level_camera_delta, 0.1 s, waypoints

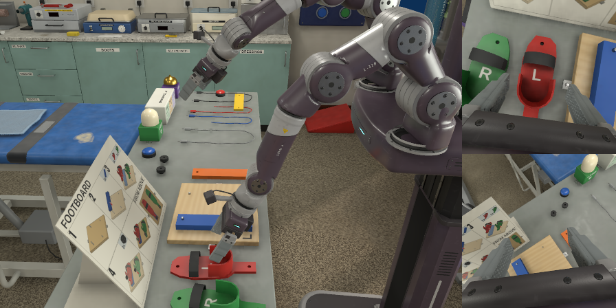R -110 377 1070, -56 78 28, 44 0 90, 91. L -34 679 743, -47 89 0, 1 0 100, 94. Base. Camera 1571, 0 49 87, 100 0 0

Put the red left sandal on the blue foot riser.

R500500500500499499500 L490527500501501501500
